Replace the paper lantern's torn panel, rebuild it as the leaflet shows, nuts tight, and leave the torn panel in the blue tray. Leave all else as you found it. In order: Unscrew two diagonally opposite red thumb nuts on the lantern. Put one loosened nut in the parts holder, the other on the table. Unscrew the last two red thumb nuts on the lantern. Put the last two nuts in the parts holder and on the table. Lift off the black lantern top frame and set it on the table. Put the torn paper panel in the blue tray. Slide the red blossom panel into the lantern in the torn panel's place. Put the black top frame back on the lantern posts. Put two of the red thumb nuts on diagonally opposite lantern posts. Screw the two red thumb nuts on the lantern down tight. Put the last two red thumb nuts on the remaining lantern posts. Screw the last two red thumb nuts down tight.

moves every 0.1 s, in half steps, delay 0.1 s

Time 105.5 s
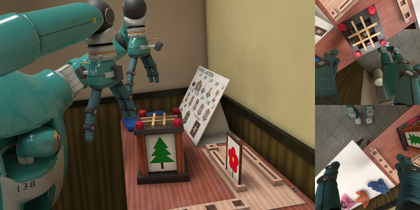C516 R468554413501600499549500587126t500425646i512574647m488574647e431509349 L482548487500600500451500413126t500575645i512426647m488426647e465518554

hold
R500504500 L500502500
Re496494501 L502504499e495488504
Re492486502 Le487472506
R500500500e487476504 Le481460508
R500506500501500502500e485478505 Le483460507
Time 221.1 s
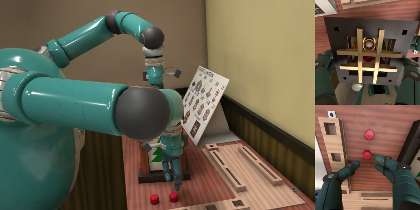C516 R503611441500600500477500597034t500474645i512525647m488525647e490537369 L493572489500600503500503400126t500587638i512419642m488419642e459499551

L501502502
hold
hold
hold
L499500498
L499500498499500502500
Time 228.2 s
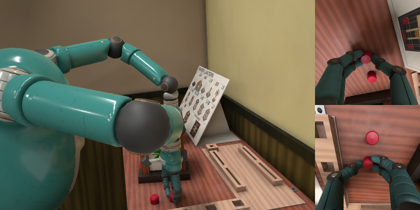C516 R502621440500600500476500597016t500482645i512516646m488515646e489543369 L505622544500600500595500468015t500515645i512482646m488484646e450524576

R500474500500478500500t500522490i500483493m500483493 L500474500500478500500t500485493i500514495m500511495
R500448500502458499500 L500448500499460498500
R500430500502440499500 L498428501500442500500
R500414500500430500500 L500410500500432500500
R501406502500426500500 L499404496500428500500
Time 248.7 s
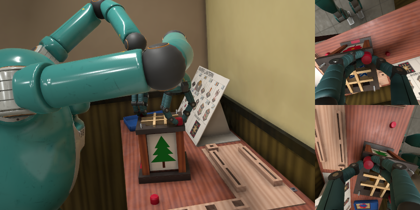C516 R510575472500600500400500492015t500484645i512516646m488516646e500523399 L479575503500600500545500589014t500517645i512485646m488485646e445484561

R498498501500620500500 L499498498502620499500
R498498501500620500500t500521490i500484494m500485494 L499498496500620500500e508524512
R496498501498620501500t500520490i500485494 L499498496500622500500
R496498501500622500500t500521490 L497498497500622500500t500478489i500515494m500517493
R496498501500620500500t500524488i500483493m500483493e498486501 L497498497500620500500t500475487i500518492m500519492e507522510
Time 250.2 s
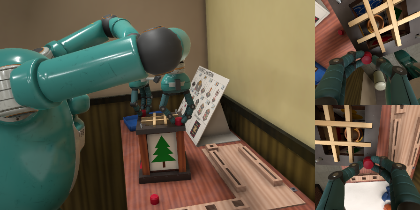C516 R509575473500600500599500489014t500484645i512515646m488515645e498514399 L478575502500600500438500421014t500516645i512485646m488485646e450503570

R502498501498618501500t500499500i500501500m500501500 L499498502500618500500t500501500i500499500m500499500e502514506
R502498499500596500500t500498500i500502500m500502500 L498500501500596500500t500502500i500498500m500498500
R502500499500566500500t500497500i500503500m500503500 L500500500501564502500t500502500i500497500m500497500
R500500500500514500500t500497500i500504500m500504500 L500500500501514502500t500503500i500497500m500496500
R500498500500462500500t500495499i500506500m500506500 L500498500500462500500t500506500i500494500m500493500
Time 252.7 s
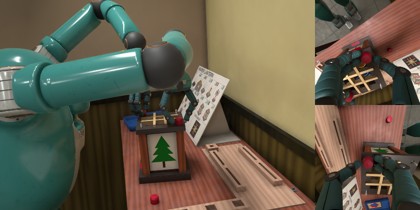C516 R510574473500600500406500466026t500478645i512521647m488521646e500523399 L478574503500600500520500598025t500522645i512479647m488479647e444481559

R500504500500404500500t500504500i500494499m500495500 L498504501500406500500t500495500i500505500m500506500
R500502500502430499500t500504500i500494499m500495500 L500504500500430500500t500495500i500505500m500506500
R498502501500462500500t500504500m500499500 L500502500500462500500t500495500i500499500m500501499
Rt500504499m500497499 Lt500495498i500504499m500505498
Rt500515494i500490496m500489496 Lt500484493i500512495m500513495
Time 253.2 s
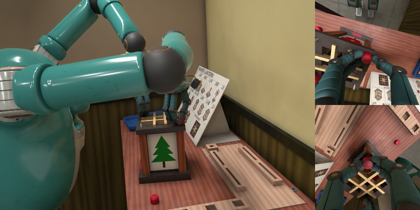C516 R510574473500600500437500423019t500481646i512516647m488517647e500525399 L478575503500600500467500594018t500517646i512482647m488482647e443478556

Rt500524488i500482492m500482492 Lt500481490i500516493m500517493
R500500500500504500500t500519491i500486494m500486494 L500500500500504500500t500482491i500515494
R500498500500524500500t500519492i500486495m500486495e499490498 L501498502500524500500t500481491i500515494m500516494
R502498499500552500500t500519492 L501498502500550500500i500515495
R502498499500584500500 L502498501500582500500e505516515
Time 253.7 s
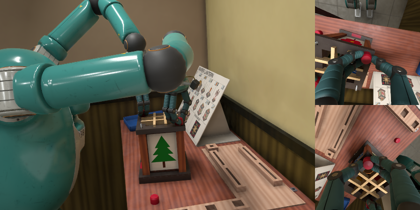C516 R510575473500600500423500436015t500483645i512514646m488515646e500524399 L478576503500600500485500599014t500516645i512484646m488485646e444480557

R499498498500606500500 L502498499500608500500
R499498498500616500500 L502500499502618499500
R499498498500622500500 L502500499502620499500m500515494
R500498500498622501500t500520491i500485494m500485494e498486499 L500500500501620502500
R500498500498622501500 L500500500501622502500
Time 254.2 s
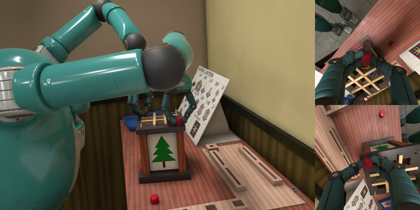C516 R510575473500600500406500535015t500483645i512514646m488515646e499522399 L479575503500600500578500562014t500516645i512484646m488485646e446487563

R498498501498620501500t500519491i500486494 L500500500500620500500
R498498501500620500500t500520491i500485494 L499500498502620499500t500479489i500517493m500517493e506520513
R498498501500622500500t500519491 L499500498502622499500t500476488i500519492m500519492
R498498501498620501500m500486495e498486501 L499500498500620500500t500474486i500521491m500521491
R499498502498620501500t500521490i500484493m500484494 L498500501500620500500
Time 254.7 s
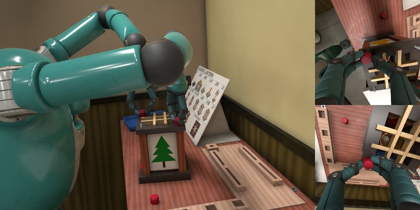C516 R510575472500600500490500599014t500483645i512514646m488515646e499520398 L479576502500600500590500457014t500516645i512485646m488485646e448494566

R499498502498622501500t500519492i500486495m500486495 L498500501500620500500t500479490i500516494m500516494e503516510
R500500500498620501500 L498500499500620500500
R500500500498622501500t500520490i500485494m500485494e499486502 L498500499500622500500t500476488i500518493m500518493
R501500502498622501500t500519491i500486494m500486495 L498500501500622500500t500474486i500520491m500520491
R501498502500620500500t500520490i500485494 L499500502500620500500t500476487i500519492m500518492e501518510
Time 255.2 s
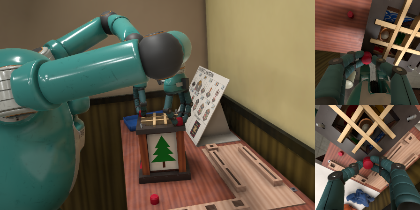C516 R510575473500600500585500553014t500483645i512514646m488515646e499517399 L478576502500600500501500400013t500516645i512485646m488485646e450500568

R501498502500620500500t500519491i500487495m500487495 L499500502500622500500t500480490i500515494m500515494
R501498502498622501500t500515494i500490497m500490497 L499500502500622500500t500484493i500512496m500512496
R502500501499622502500t500505498i500496499m500496499e499484502 L500500500498620501500t500494498i500504499m500504499e502518508
R502500501500618500500t500499500i500501500m500501500 L500500500499618502500t500501500i500499500m500499500
R502500499500596500500t500498500i500502500m500502500 L500500500501596502500t500502500i500498500m500498500
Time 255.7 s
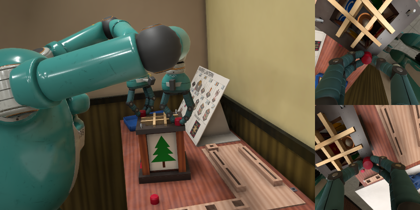C516 R510575473500600500586500448017t500481646i512514646m488516646e498513399 L478576503500600500411500454016t500517645i512484646m488484647e450505570

R502500499500566500500t500498500i500504500m500503500 L500500500500566500500t500503500i500497500m500497500
R500500500500514500500t500497500i500504500m500504500 L500500500500514500500t500503500i500496500m500496500
R500498500500462500500t500495500i500507500m500506500 L499498498500462500500t500506500i500494500m500492500e497488497
R498496501500418500500 L501496498500420500500t500504500m500492500
R498496499500392500500t500498500 L501496498500392500500t500503500m500496500
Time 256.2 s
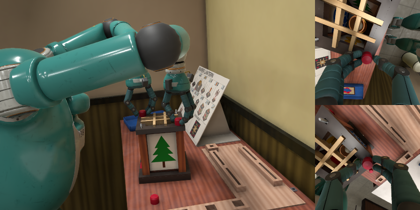C516 R510574473501600500587500450029t500476646i512521646m488522646e498513399 L478575502500600500412500452029t500524645i512478646m488478646e450504570

R497500497500382500500e503510497 L500498500500380500500e496478495
R499496498500380500500 L502496499499380498500
R501496498500380500500 L502496499499380498500
R501498498502380499500e501508498 L502498499500380500500e493476492
R502500499502380499500 L502500501500380500500
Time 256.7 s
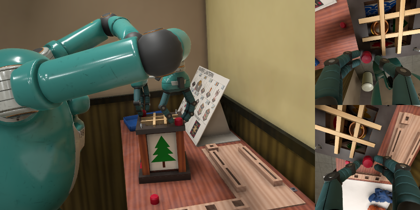C516 R510574473500600500583500555031t500475646i512523646m488523646e499516398 L478575502500600500504500400031t500524645i512476646m488476646e449499568

R502500499500380500500 L502500499499380498500
R502502499500378500500 L501500502500378500500e493478492
R502500499500378500500 L502498501500380500500
R502498499502378499500 L502498501499380498500
R500502500500380500500e502508501 L501502502500380500500e493476490
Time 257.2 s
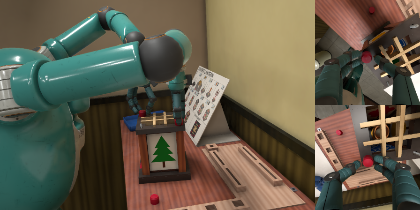C516 R510574472500600500488500599031t500475646i512523646m488523646e499520398 L479574502500600500591500459031t500524645i512476646m488476646e448493566

R502500501500378500500 L499500504500378500500
R501498504502378499500 L501498502499378498500
R501500502502380499500e502506501 L499500502499380498500e492472486
R500500500499380498500 L499500502500380500500
R501500502499380498500 L498500501498380501500
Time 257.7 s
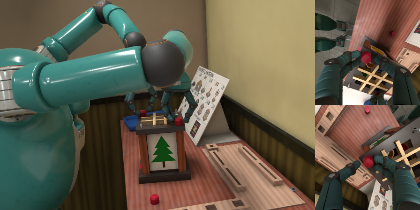C516 R511574473500600500405500532031t500475646i512523646m488523646e500522399 L478575503500600500577500564031t500524645i512476646m488476646e446486562

R501500504502380499500t500505500i500497501m500497501 L500500500499380498500t500496500i500503500m500504500e490470480
R501504502502380499500i500496501m500496501 L498502501500380500500t500495500i500504500
R500504500500384500500t500505500i500495500m500496500 L498502501500384500500i500504500m500504500
R498506501500404500500t500505500i500494500m500494500 L498506501500404500500t500495500i500504500m500504500
R499502502500430500500t500505500i500494500m500494500e502500499 L501504502499430498500t500495500i500504500m500504500
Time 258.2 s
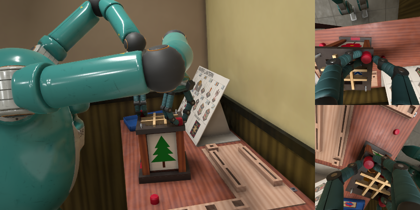C516 R510575473500600500424500435021t500481646i512519647m488519647e500525399 L478575503500600500484500599022t500519645i512480646m488480646e444479557

R500502500500462500500t500505500i500499500m500499500 L500502500500462500500t500495500i500504500m500505500e495484489
Rt500506498i500495498m500496498 Lt500501500i500499500m500505500
Rt500516493i500487495m500488495 L500500500t500495498i500503499m500503499
Rt500525486i500479490m500480491 Lt500484493i500511496m500511496
R500500500500504500500t500527485i500478490m500478490 L500500500500504500500t500479490i500515494m500514493
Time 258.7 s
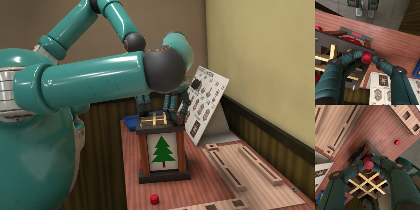C516 R510575473500600500436500423014t500485645i512515646m488516646e500524399 L478576503500600500467500595016t500516645i512482646m488483647e443478555

R502498499500524500500m500478491 L500500500500524500500m500514494
R502496499500550500500t500524487i500481492m500480492 L502498499500550500500i500515495m500514495
R502498499499580498500t500518492i500485495m500485495 L502498499500580500500t500481492
R502498499499602498500e497490497 L502498499500604500500
R499498498500616500500t500520491i500484494m500483494 L502500499500616500500
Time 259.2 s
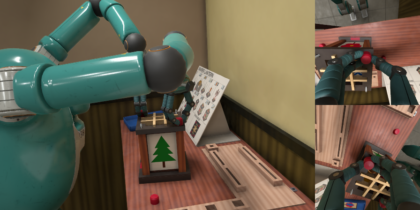C516 R511575473500600500405500468014t500485645i512516646m488517646e500524399 L478576503500600500522500598014t500515645i512483646m488484646e444482559

R499498498500618500500t500522488i500481492m500481492 L499500498500618500500
R500498500500618500500t500522489i500482493m500482493e499490498 L499500498502616501500t500480490i500516494m500515494
R500498500500618500500t500519491i500485494m500485494 L499500498502618501500t500477488i500518493m500517493
R500498500500616500500t500521489i500483493m500483493 L498500499500618500500t500475487i500520492m500518492e506522513
R498498501498614501500t500524488i500481492m500480492 L498500499500614500500t500474485i500521491m500519491
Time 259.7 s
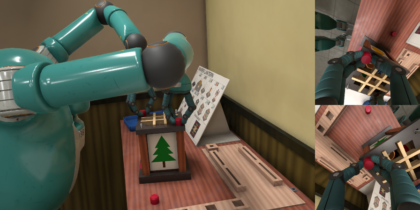C516 R510575472500600500428500569014t500485645i512515646m488516646e499522398 L479576503500600500596500527014t500515645i512483646m488485646e447490564

R500500500500496500500t500526486i500479491m500478491 L500500500500496500500
hold
Rm500479491
hold
hold
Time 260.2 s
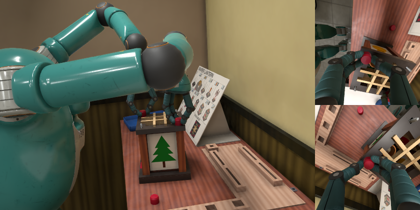C516 R510575472500600501427499568013t500485645i512515646m488516646e499523398 L479576503500600500596500528013t500514645i512484646m488484646e447490564

R498500501499510498500t500525486i500480491m500480491 L500498500500510500500
R498500501498522499500t500519491i500485494m500484494 L499498498502522499500
R500500500498528501500m500485494 L499498498501528498500
R500500500500528500500t500519491 L500498500499526498500
R500500500499518498500 L500500500500516500500t500477488i500518493m500517493
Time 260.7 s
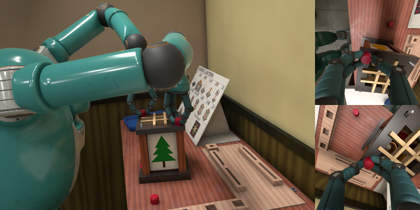C516 R510575472500600500440500580014t500485645i512515646m488516646e499522398 L479576503500600500600500510013t500515645i512483646m488485646e447491564

Lt500474486i500521491m500519492
R500500500500502500500
hold
Rm500485495
R500500500498502501500
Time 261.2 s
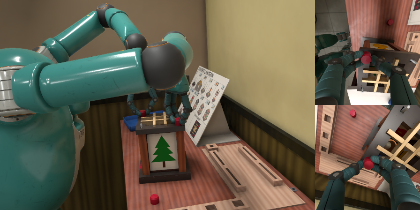C516 R510575472500600500443500582014t500485645i512515646m488516646e499522398 L479576503500600500600500508013t500514645i512483646m488485646e448491564

R500500500498518501500e499490502
R500500500500540500500
R498500501499566498500
R498500501498582499500
R498500501498574501500
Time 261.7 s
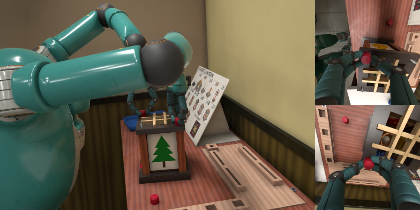C516 R510575472500600500483500599014t500485645i512515646m488516646e499521398 L479576503500600500600500508013t500514645i512483646m488485646e448491564

R498500501500554500500
R500500500500528500500
R500500500500510500500
hold
hold
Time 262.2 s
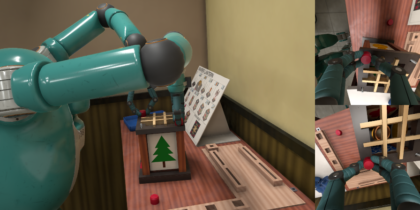C516 R510575472500600500509500600014t500485645i512515646m488516646e499521398 L479576503500600500600500508013t500514645i512483646m488485646e448491564

R500500500498520501500
R498500501498542501500e501490502
R498500501498566501500
R498500501498580501500
R498500501500574500500t500520490m500484494
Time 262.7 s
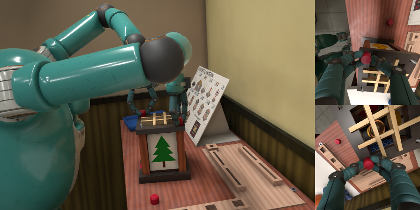C516 R510575473500600500550500586014t500485645i512515646m488516646e499519399 L479576503500600500600500508013t500514645i512483646m488485646e448492564

R498500501500554500500t500519491i500486494m500485494
R498500501500530500500
Rt500520490i500485494m500484494
Rt500523488i500483493m500482493
Rt500525486i500481491m500480491
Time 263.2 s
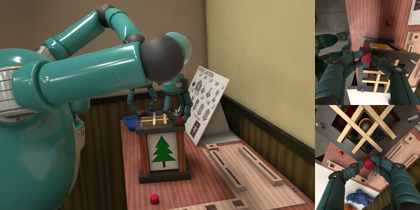C516 R509575473501600500571499571014t500485645i512515646m488516646e499519398 L479576503500600500600500508013t500514645i512483646m488485646e448491564

R500500500499504502500t500527485i500480491m500479491
R500500500499522502500
R498500501498546501500e499490502
R499500502498574501500
R499500502498592501500
R499500502500582500500
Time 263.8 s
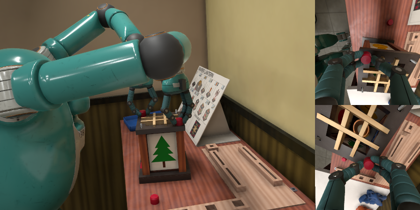C516 R509575473500600500593500537013t500485645i512515646m488516646e499517399 L479576503500600500600500508013t500514645i512483646m488485646e448491564

R499500502500562500500
R500500500500534500500
hold
R500500500501504502500
hold
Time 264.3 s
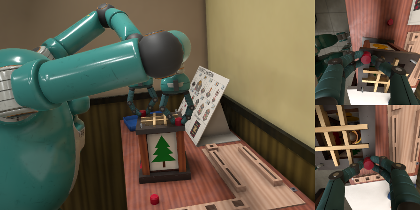C516 R509575473501600500600499500013t500485645i512515646m488516646e499517399 L479576503500600500600500508013t500514645i512483646m488485646e448491564

R500500500500500500500t500520490i500485494m500484494 Lt500481491i500517494m500514495
R498500501500490500500t500507497i500495498m500494498 L498498501499492498500t500493497i500506498m500505498
R498500501501482502500t500499500i500501500m500501500 L498498501499484498500t500501500i500499500m500499500
R500500500501484502500t500498500i500502500m500502500 L500500500500484500500t500502500i500498500m500498500
R500500500500488500500t500497500i500503500m500503500e499494502 L500498500t500502500i500497500m500497500
